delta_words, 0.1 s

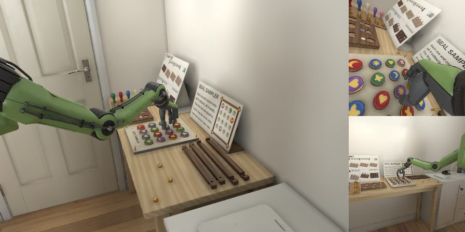R -62 502 1104, 0 100 0, 49 0 87, 46, tips 15 16 125, 24 77 126, 7 77 125, -10 40 66. Base. Camera 561, -3 39 92, 100 7 0

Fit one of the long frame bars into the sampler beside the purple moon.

R up 13 tipaway 0t500500500i500499500m500500500r500501499 B500500500
